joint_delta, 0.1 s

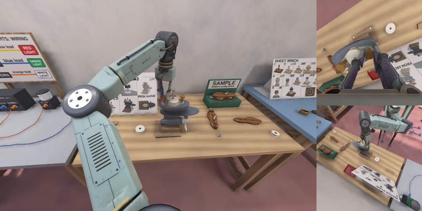R joints -43 108 73 83 -107 -109 -24, 756 -14 1041, 0 0 -100, 37 93 0, 24. Torso joints 618. Base. Head 2 37. Camera 242 3 1362, 80 2 -60, 3 -100 0

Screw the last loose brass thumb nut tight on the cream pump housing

R500503503499498503790476 B500500500
